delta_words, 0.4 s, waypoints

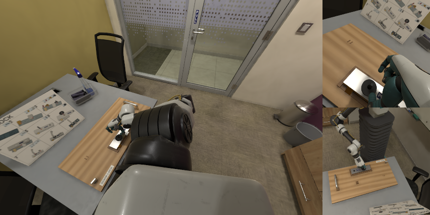R -302 692 332, -3 96 -27, -98 3 19, 35, tips 15 13 110, 15 81 111, 7 45 69, -10 41 61, -22 40 55. Base. Head -83 51. Camera 796, 0 78 63, 100 0 0

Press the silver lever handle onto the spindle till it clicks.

R up 2 near 1 tipaway 0 close 1t500500500i500500501m500499505r500499504l501499504
